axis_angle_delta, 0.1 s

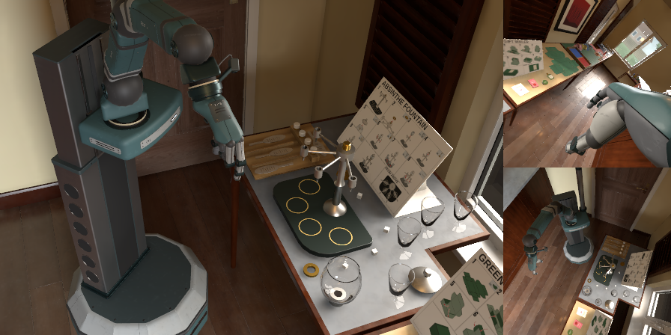R 588 -326 647, 0 0 -100, 84 -54 0, 50, tips 15 2 125, 15 89 123, 6 44 74. Base. Camera 1007 -1072 1415, -32 66 -67, 88 47 4

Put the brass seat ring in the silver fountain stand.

position: 0.9 2.6 -4.8; rotation: 0.00 0.00 1.00 2.5; gripper: 4.4; thumb: 0.0 0.5 -0.5; index: 0.0 -0.6 -0.8; middle: 0.0 0.0 0.0
